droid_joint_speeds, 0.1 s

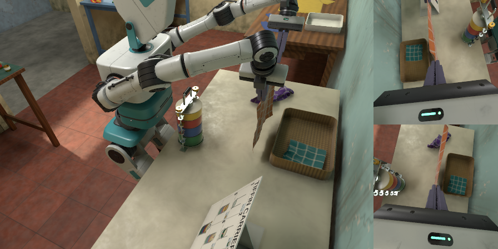R joints 126 13 -123 39 -26 92 -65, 583 -91 329, 1 45 -89, 100 -2 0, 2. L joints 116 20 -96 29 130 -105 -72, 592 175 330, -1 -50 -87, -100 3 0, 2. Torso joints 285. Base. Camera 661 -837 855, -33 67 -66, 92 39 -6

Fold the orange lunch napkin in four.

[0.00, 0.00, 0.00, 0.00, 0.00, 0.00, 0.00, 1.00, 0.00, 0.00, 0.00, 0.00, 0.00, 0.00, 0.00, 1.00, 0.000, 0.000, 0.000, 0.00]
